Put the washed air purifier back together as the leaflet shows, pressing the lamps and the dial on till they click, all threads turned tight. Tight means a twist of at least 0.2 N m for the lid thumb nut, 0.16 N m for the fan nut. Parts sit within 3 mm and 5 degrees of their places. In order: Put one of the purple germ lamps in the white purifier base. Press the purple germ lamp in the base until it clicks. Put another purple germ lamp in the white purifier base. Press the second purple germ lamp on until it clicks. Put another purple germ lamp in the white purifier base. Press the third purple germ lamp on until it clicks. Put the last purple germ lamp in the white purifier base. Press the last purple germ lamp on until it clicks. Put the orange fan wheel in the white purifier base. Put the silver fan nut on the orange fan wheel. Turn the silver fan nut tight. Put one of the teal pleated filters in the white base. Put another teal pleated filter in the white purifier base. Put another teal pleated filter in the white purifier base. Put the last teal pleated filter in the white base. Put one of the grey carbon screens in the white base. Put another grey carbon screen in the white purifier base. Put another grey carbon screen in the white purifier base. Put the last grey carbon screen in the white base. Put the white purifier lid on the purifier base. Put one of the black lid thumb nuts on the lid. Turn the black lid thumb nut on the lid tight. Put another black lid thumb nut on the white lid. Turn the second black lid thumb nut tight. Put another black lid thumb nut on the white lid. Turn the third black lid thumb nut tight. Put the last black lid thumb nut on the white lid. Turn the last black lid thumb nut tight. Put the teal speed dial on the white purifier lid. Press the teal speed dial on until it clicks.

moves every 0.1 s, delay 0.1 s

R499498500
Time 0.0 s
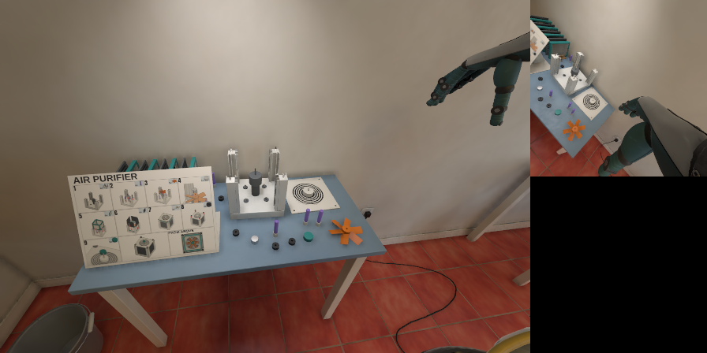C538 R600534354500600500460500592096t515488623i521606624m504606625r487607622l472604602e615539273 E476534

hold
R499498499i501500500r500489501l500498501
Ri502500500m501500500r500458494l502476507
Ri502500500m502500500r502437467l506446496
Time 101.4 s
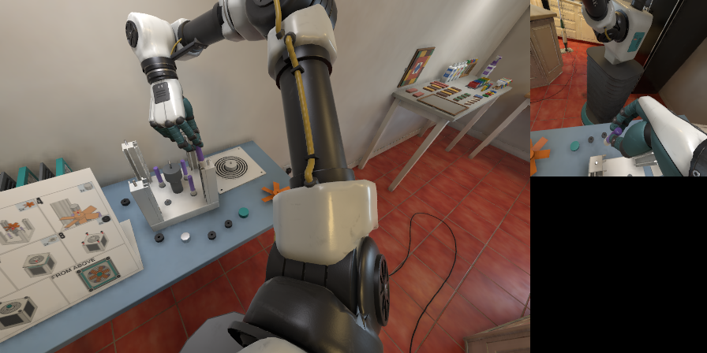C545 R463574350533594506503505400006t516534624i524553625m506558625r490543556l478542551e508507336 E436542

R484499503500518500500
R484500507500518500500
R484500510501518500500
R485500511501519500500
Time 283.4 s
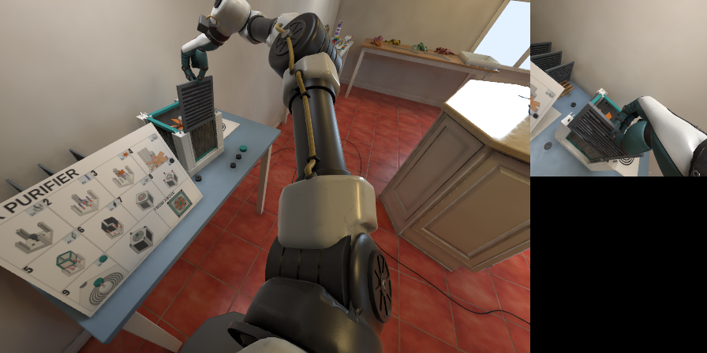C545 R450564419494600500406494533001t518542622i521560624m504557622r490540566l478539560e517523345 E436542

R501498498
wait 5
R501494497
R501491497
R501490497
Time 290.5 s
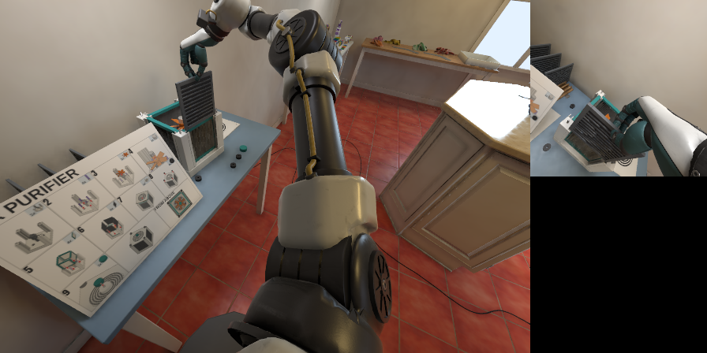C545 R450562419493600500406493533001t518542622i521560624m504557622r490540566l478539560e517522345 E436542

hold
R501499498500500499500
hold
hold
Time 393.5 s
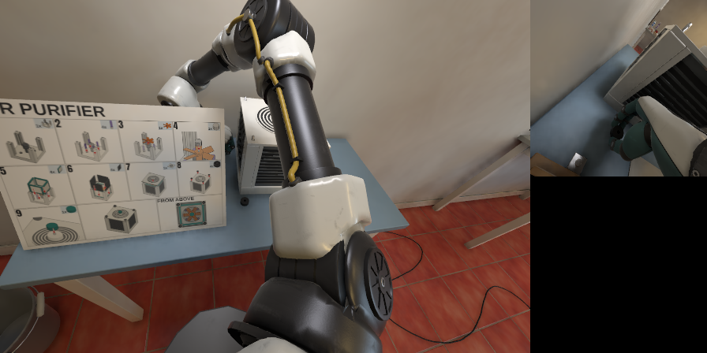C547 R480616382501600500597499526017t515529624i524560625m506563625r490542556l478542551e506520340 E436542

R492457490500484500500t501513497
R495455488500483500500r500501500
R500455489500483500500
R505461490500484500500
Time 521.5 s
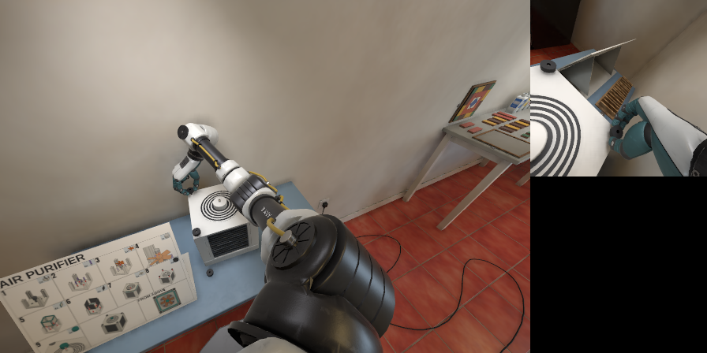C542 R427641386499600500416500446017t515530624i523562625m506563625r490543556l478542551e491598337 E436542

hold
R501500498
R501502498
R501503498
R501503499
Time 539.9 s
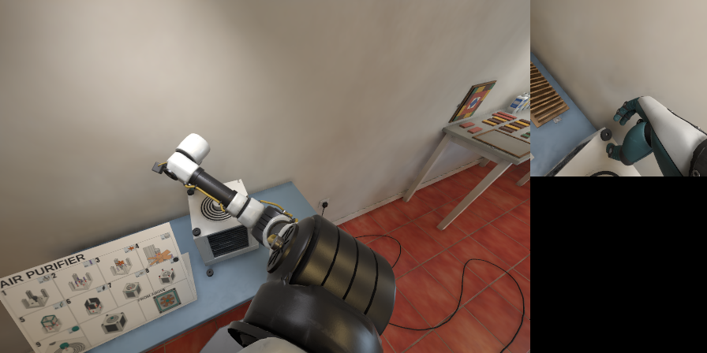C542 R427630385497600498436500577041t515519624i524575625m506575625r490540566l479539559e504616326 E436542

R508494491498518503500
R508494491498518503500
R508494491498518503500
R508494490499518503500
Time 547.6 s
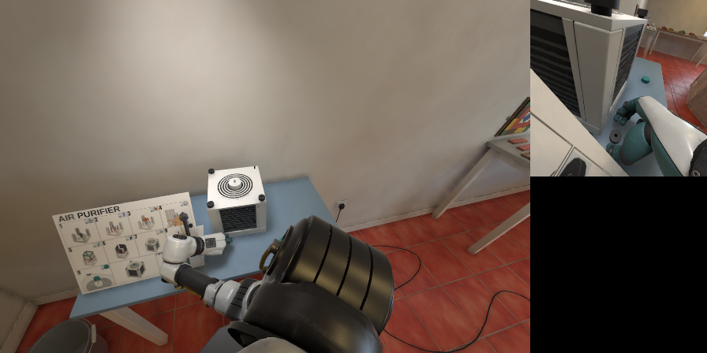C542 R450691360491591541597499523041t515519624i524575625m506575625r490540566l479539559e491633285 E436542

R500504499
hold
hold
Rt500505500i500495500m500495500
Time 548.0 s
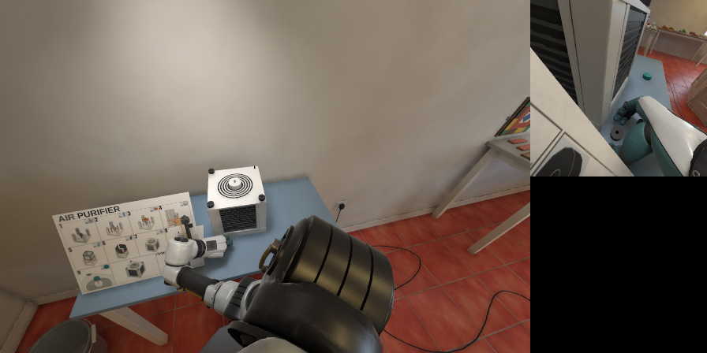C542 R450694360490591541597500524041t515519624i524575625m506575625r490540566l479539559e490632286 E436542

hold
Rt500505500i500495500m500495500
Rt500504500i500495500m500495500
Rt500504500i500495500m500495500
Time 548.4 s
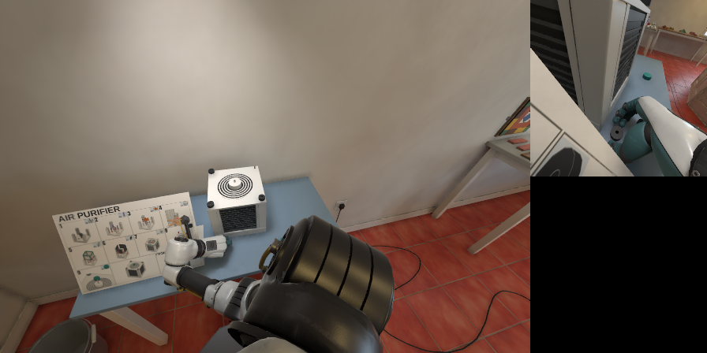C542 R450694360490591541597500524031t515524624i524570625m506570625r490540566l479539559e490632286 E436542

Rt500504500i500495500m500495500
Rt500504500i500495500m500495500
Rt500504500i500495500m500495500
Rt500505500i500495500m500495500
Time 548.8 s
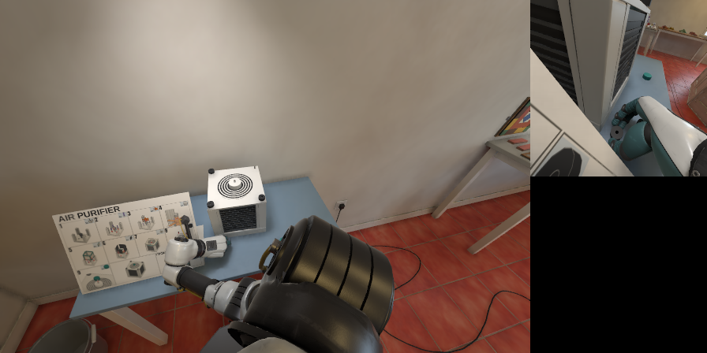C542 R450694360490591541597500524021t515528625i524563625m506564625r490540566l479539559e490632286 E436542

Rt500499500i500495500m500501500
Rt500504499i499499499m500498499
Rt501510497i499497498m500496498r500500498l500500499
Rt501516495i499496498m500493497r500500497l500500497
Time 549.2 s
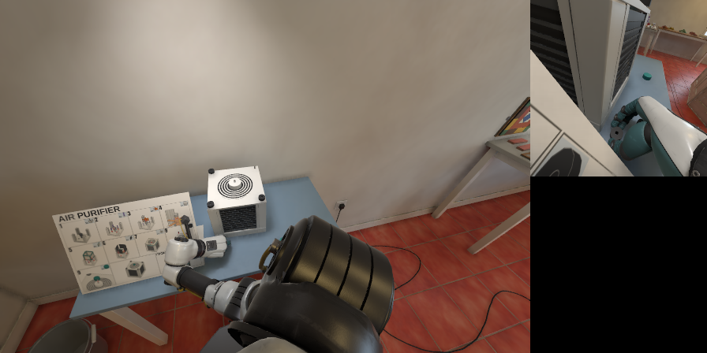C542 R450694360490591541597500524019t515528625i524560625m506564625r490540566l479539559e490632286 E436542

Rt501516495i499494498m499492497r500500497
Rt501514496r500500497l501501498
Ri499493498r500500497l501501498
Rm500492497r500500497l501501498
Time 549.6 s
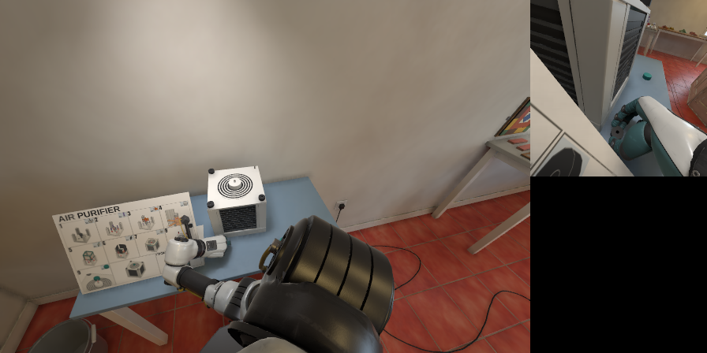C542 R450694360490591541597500524017t515530624i524561625m506563625r490540562l479540556e490632286 E436542

Rr500500497l500500498
hold
Rr500501497l500500498
hold
hold
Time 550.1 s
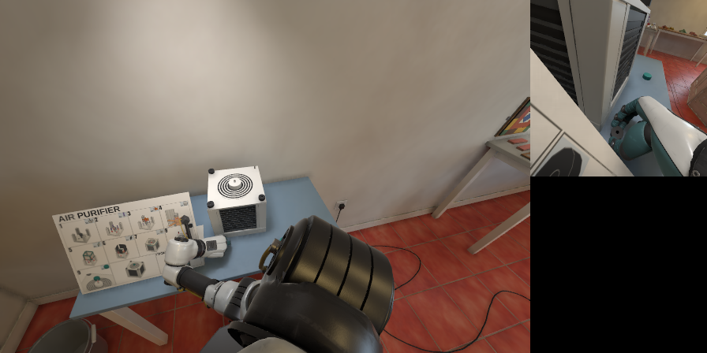C542 R450694360490591541597500524017t515530624i524560625m506563625r490540559l479540553e490632286 E436542

R500495499r499501499l500501498
R500489499
R499477499
R499464499500499501500r500502499
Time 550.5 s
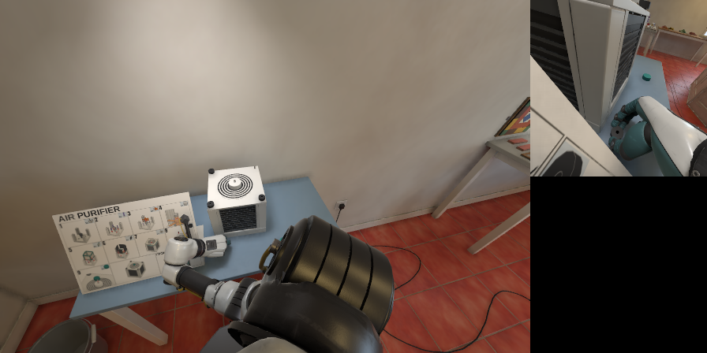C542 R450692360490591541597500524017t515530624i524560625m506563625r490541557l478541551e491633285 E436542

R498454498500498500500
R496449496500497500500
R493447494500496500500
R491447492501495500500
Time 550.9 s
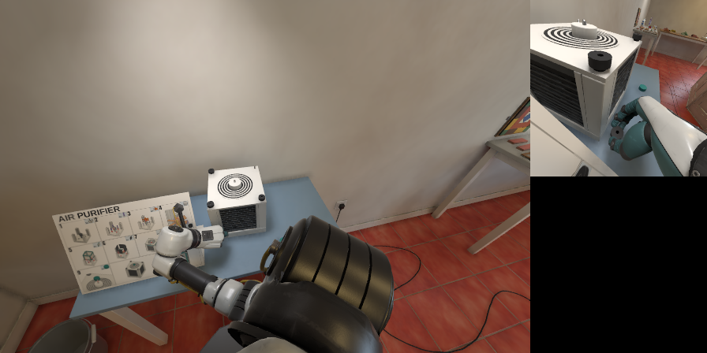C542 R449674359488591541596500526017t515530624i524560625m506563625r490543556l478542551e493633284 E436542

R487448490501493500500
R484449488500491499500
R483451492500489499500
R483451500500488500500
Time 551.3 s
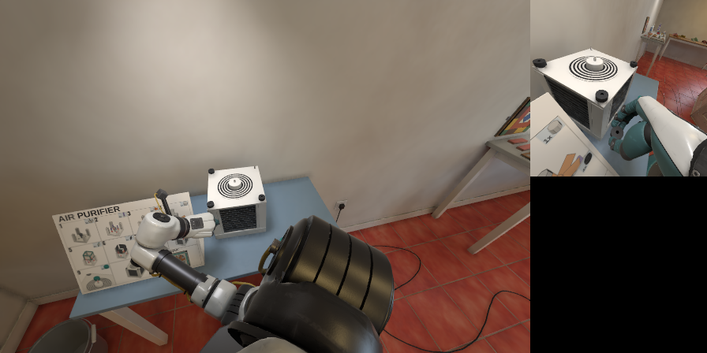C542 R444652355484591539593500536017t515530624i524560625m506563625r490543556l478542551e488632281 E436542

R485453512500489500500
R489458526501490500500
R492463537501491500500
R494468542500492500500
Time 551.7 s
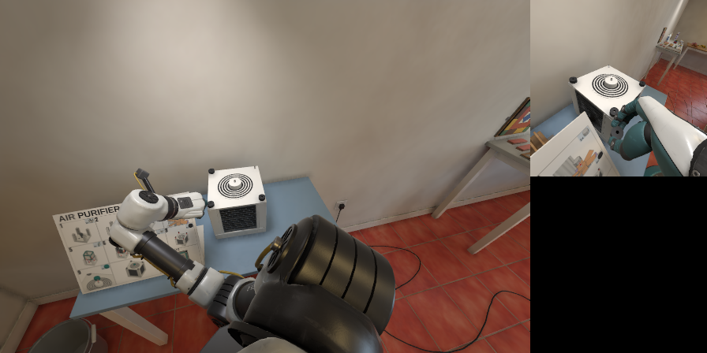C542 R437633361478591536586500551017t515530624i524560625m506563625r490543556l478542551e481629288 E436542

R494471545
R493473545
R493481541501502500500
R493493537501503500500
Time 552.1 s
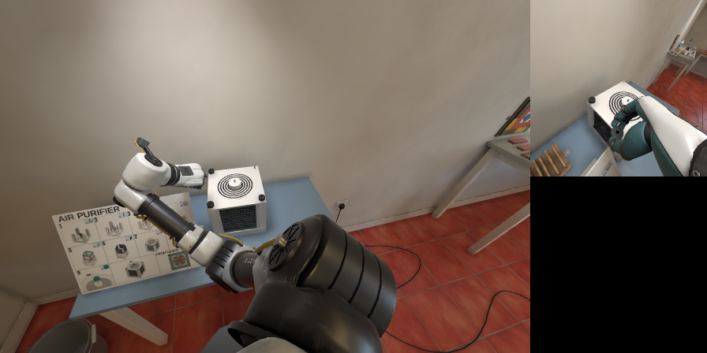C542 R434621379476591534582500557017t515530624i524560625m506563625r490543556l478542551e478620306 E436542

R495510527500503501500
R497526517501502501500
R499530508501501500500
R500523502
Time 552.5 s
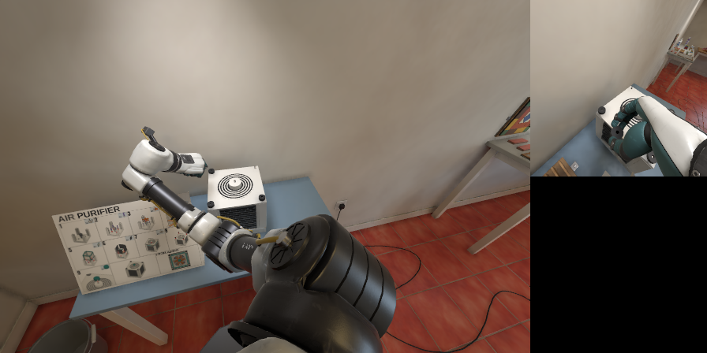C542 R432625393477591536584500554017t515530624i524560625m506563625r490543556l478542551e476615313 E436542

R500512499
hold
hold
hold
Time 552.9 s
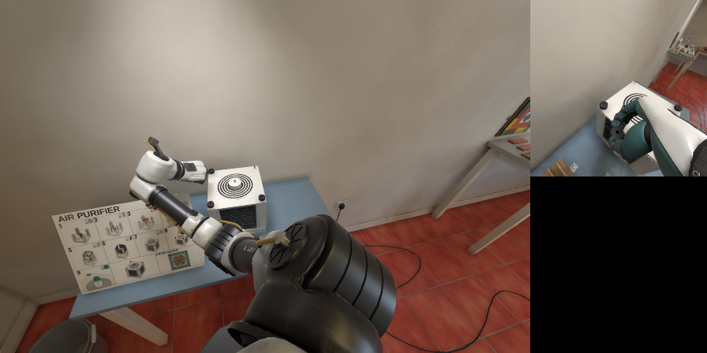C542 R432632394477591536584500554017t515530624i524560625m506563625r490543556l478542551e477616312 E436542

hold
hold
R501498498
hold
R501498498
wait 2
B499498498
B497492494
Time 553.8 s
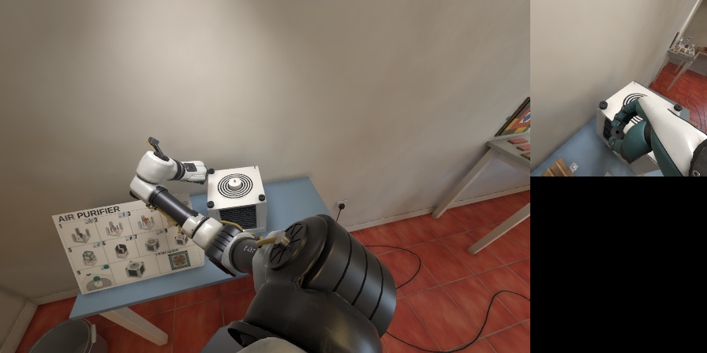C542 R432632393477591536584500554017t515530624i524560625m506563625r490543556l478542551e478617312 E436542

B495483487
B492475481
B490468476
B489464474
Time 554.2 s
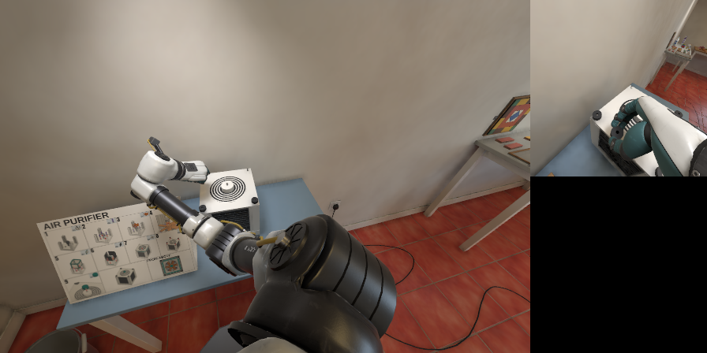C542 R433632394478590536584499554017t515530624i524560625m506563625r490543556l478542551e480617314 E436542

B488462472
B488463472
B489466474
B491471478
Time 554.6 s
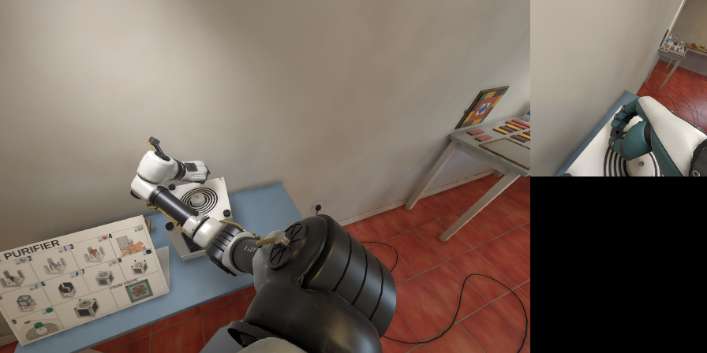C543 R432632393477591536584500554017t515530624i524560625m506563625r490543556l478542551e477617311 E436542

B493478483
B496487489
hold
hold
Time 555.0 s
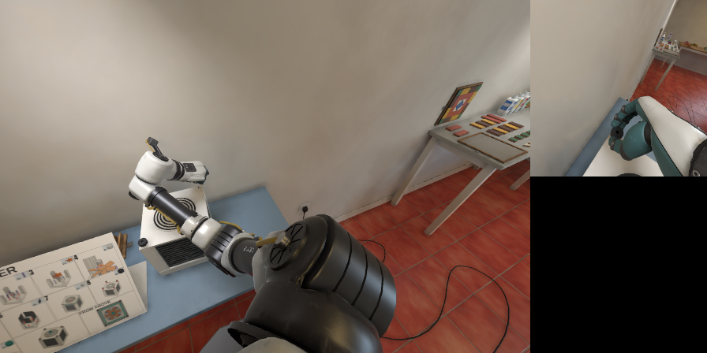C543 R431632392477591536584500554017t515530624i524560625m506563625r490543556l478542551e476616310 E436542

hold
hold
hold
hold
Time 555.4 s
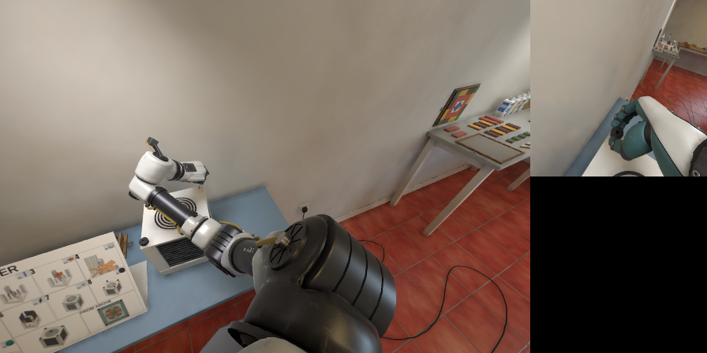C542 R432632393477591536584500554017t515530624i524560625m506563625r490543556l478542551e478617312 E436542

hold
hold
hold
R501500500
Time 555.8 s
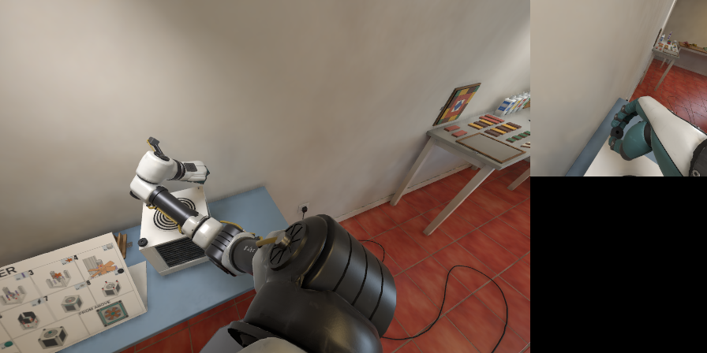C542 R432632393477591536584500554017t515530624i524560625m506563625r490543556l478542551e477617312 E436542

R503502502
R503504501
R502505499
Rt500513497
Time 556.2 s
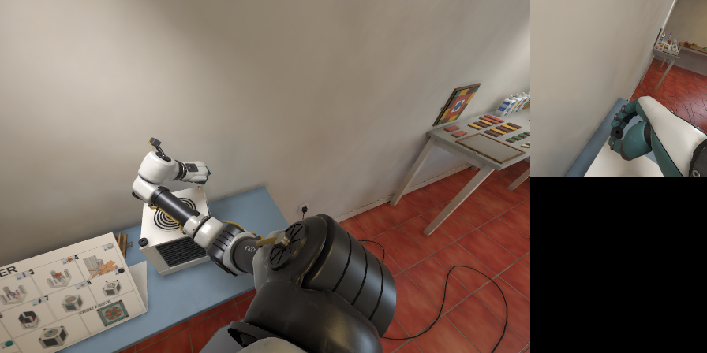C542 R433634394477591536584500554017t515530624i524560625m506563625r490543556l478542551e478617312 E436542

R500500498500501500500
R500498499
hold
hold
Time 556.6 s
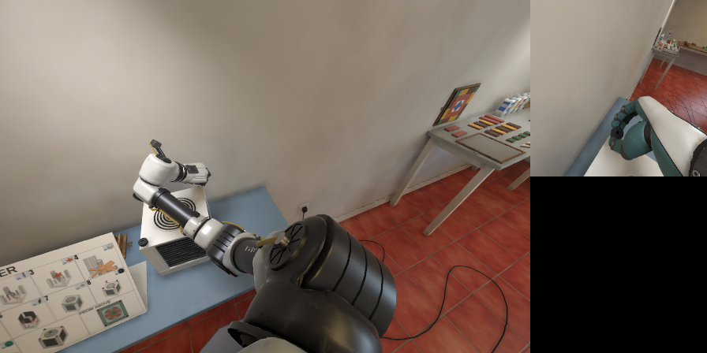C542 R433635394478591536585500553017t514530624i524560625m506563625r490543556l478542551e478617312 E436542

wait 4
R500499498
R499501498
R499503498
R500503499t502514496
